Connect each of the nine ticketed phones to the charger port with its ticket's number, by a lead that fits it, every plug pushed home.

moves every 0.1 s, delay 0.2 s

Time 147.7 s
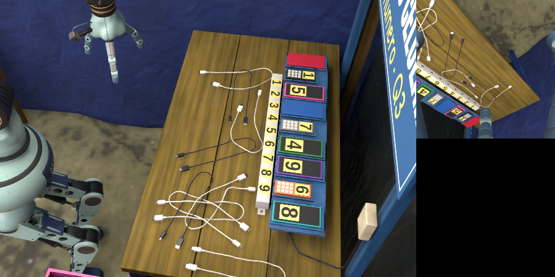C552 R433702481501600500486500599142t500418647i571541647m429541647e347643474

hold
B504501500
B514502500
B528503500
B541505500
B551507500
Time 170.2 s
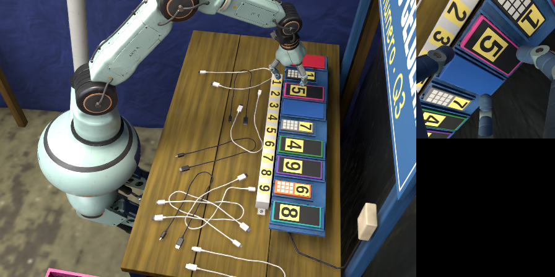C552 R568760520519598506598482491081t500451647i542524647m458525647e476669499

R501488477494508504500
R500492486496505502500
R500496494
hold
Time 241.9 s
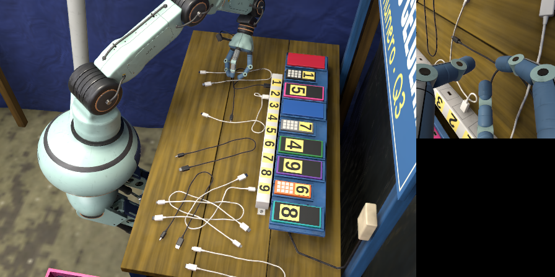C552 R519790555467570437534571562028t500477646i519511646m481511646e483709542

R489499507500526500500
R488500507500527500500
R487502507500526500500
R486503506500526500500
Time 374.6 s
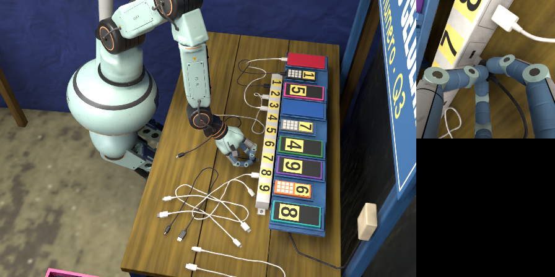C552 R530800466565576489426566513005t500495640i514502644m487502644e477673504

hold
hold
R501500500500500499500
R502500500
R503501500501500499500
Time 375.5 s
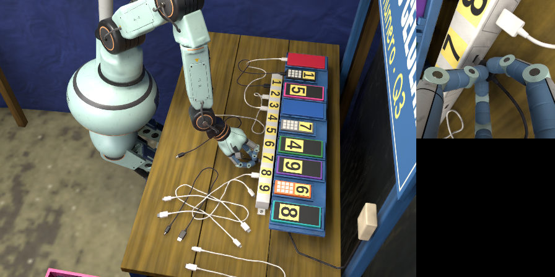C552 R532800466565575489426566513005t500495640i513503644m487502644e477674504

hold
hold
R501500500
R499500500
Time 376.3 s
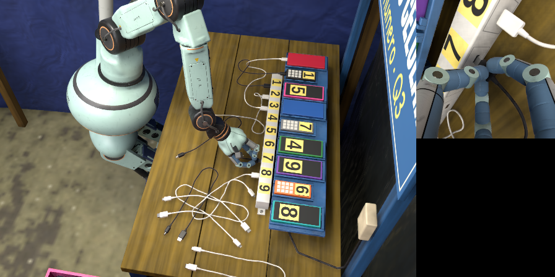C552 R531800466565575490426566513005t500495640i513502644m486501644e477673504

hold
hold
R500499500499500499500
R501499499498499498500
R503500499
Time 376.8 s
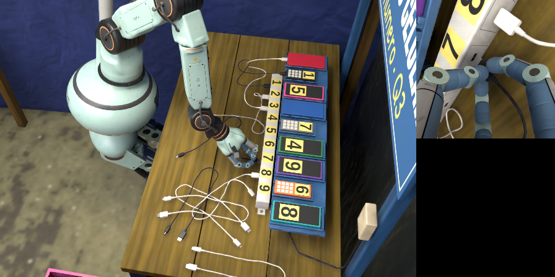C552 R530800466566575489426566513005t500495640i513502644m486501644e477673504

R503501500
R503500500
R503500499
hold
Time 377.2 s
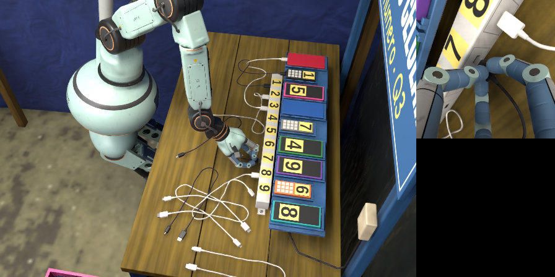C552 R531800466566574489427567512005t500495640i513502644m486501644e477674504

hold
R501500500i484497492
hold
Rt500503498i481496490m519496490
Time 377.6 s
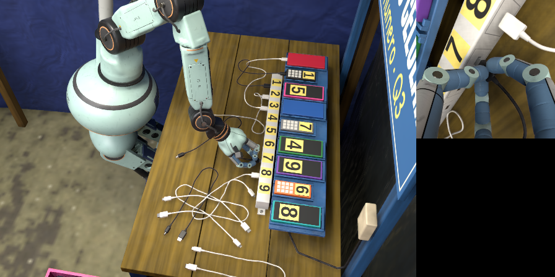C552 R532800465566574489427567512005t500495640i513502644m486502644e477674504

R502501500t500504498i480495489m520495489
R504501500i479494488m521494488
R505500499t500504498
R505501499
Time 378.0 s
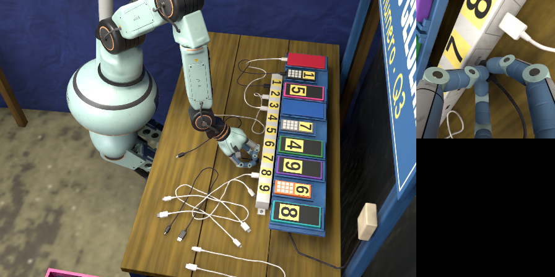C552 R532800465566574489427567512004t500496640i513502644m487502644e478674504

R506501499
R507501499
R509501499
R509502499
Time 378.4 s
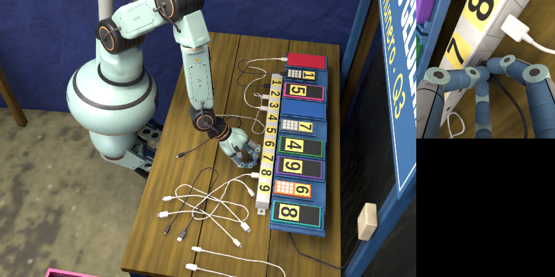C552 R533800465566574489427567512004t500497639i513503644m487502644e478674504

Rt500502499
hold
hold
R503501500
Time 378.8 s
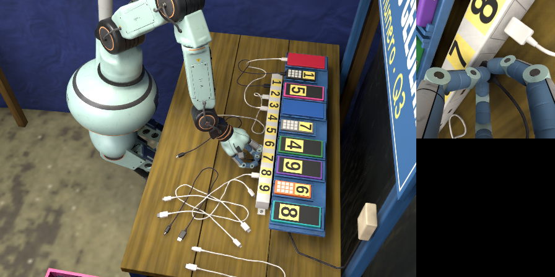C552 R534800465566574489427567512004t500497639i513503644m487503644e478674504

R501500500
R500500501
R499500501
R499500501
Ri478494488m521495488
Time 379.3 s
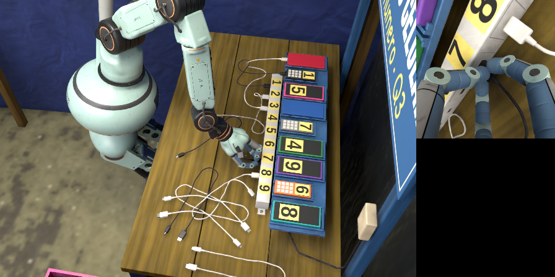C552 R533800465566574489427567512004t500497640i513502644m487502644e478674504

hold
Ri478495487
Rt500502499i484495491m516495492
Rt500501500i494499498m506499498
R501500501t500499500i501501500m499501500
Rt500499500
R500499500i499500499m500500499
R498497500t500498500i500500499m500500499
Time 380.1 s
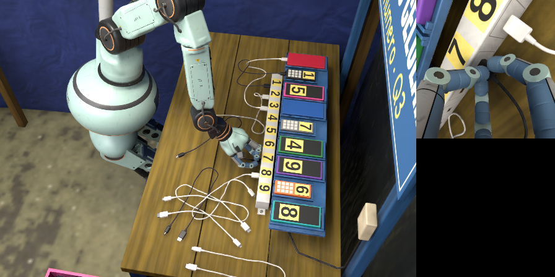C552 R533800465567574489427567512007t500496640i516503645m485502644e478674504

R496495500500501500500t500494501i503502500m496503500
R492491498500503500500t500489504i504506501m495506502
R489486495501506500500t500487505i504507502m496507502
R488485489503511500500t500489505i502506502m498506502
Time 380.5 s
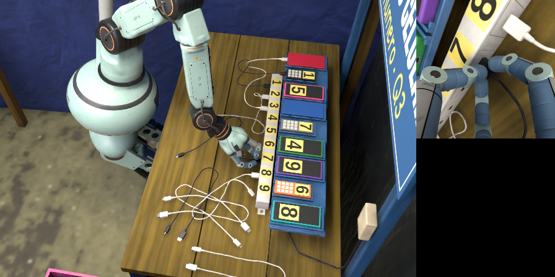C552 R531797465566574487428567514018t500488642i518506645m482506645e476672505

R488487484505516501500t500493503m499504501
R489490480508521502500t500496502
R490491477509524501500i500501500
R490494475509525500500
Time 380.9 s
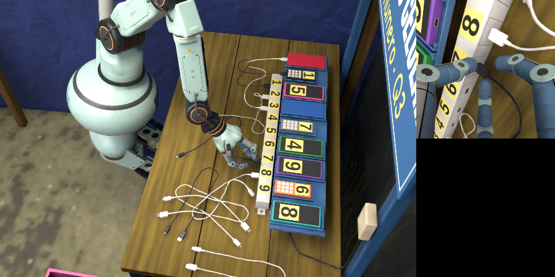C552 R525792457561576477434564539027t500479646i520511647m481510646e472667508

R491496474509525500500t500499500
R494499476507522500500
R497502477505519500500m500501501
R500506482503513500500
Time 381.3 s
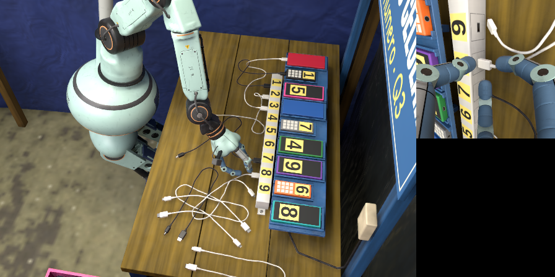C552 R522790447552579468451559564028t500478647i519511646m481511646e471666508

R502508487502507500500
R502506493
R500502497500501500500
R500500500
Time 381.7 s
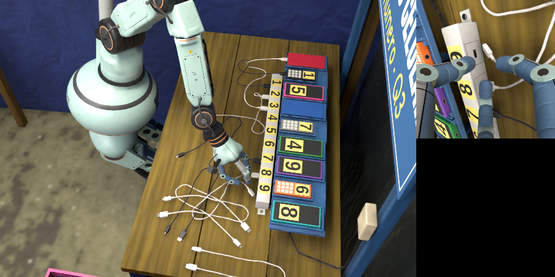C552 R522793441548580465460556572029t500477647i519511646m480511647e473669505

hold
R501501499t500501500m501499499
R505504496499501499500t500504499i496498499m506497498
R509507493498503499500t500503500i497499500m502498500
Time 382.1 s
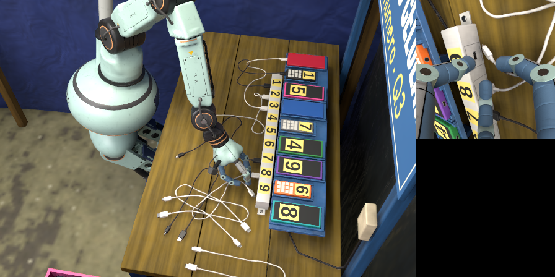C552 R522793441548580464460556572029t500478647i519511646m481511647e473669505

R511511491498504499500t500503499i496498499m504498499
R510514491498504499500t500499500i501500500m499500500
R506514495499503499500t500500501i500500501m499500500
R503510499500502500500t500500501
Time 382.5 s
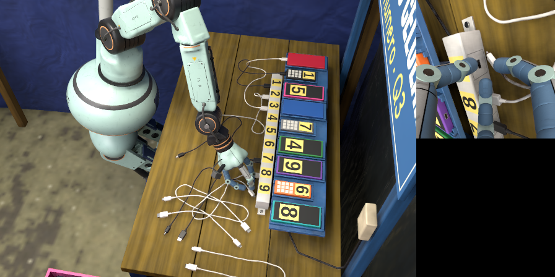C552 R526799437547578459465559573022t500480646i517510646m484509646e477674502

R501507500501502504500
R500505500501502507500
R500503499500502509500
R500501498499501511500
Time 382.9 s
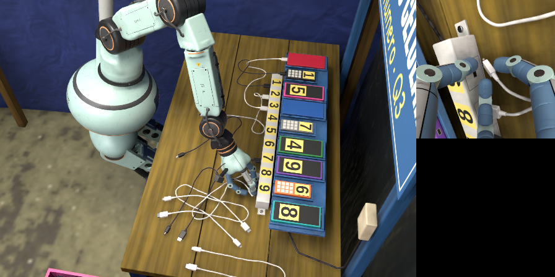C552 R527802437541582459463556575022t500481647i517510647m483509646e479677502

R499500498499500512500
R498500497499500512500
R497500497498499513500
R497499496497499514500
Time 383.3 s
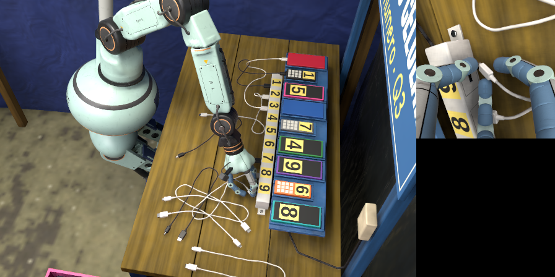C552 R526802436528586458456550574022t500481647i517510647m483509646e481677504

R498498495496499512500
R499499497496498509500
R499500499497498505500
R500499499
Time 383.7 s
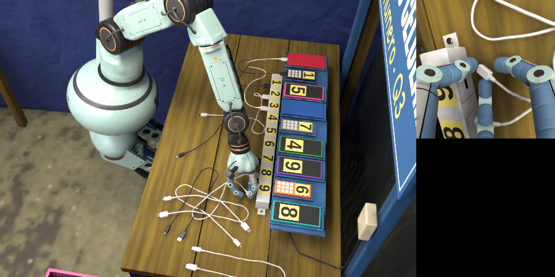C552 R524802434513588454445545570022t500481647i517510647m483509646e484678505

hold
hold
hold
R500501500501497498500t500502500i498499500m502500501
